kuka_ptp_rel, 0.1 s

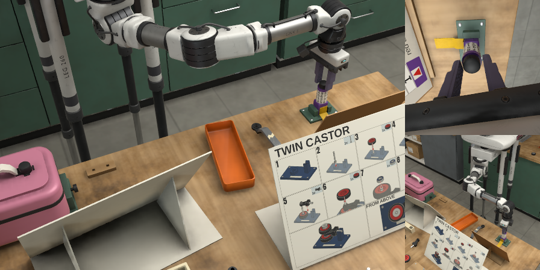R joints -11 102 -92 71 102 -92 168, 663 454 118, -1 0 -100, -100 -6 1, 33. Torso joints 587. Base. Camera 1541 -425 1055, -64 34 -69, 50 86 -3

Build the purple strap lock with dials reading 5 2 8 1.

PTP_REL {A1 0.64, A2 0.89, A3 0.60, A4 -0.16, A5 0.68, A6 -0.92, A7 -2.07}
GRIP(43.9)
